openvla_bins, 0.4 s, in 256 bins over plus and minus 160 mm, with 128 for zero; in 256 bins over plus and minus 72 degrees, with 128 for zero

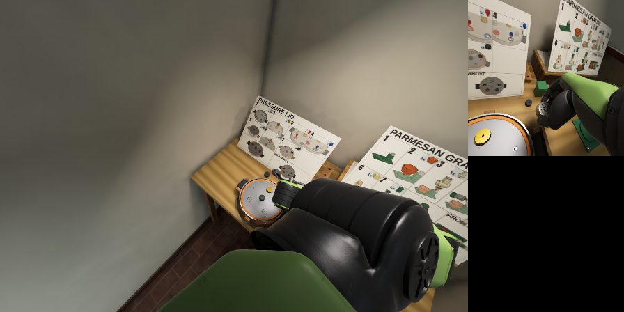R 245 165 696, -1 44 90, 98 -15 9, 28, tips 15 26 124, 24 68 125, 6 69 125, -10 42 56. Base. Head -37 54. Camera 812, 0 -58 -81

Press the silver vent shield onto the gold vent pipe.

114 112 138 122 111 105 34 128 128 128 128 128 128 128 128 128 128 128 128 128 128 128 128 128
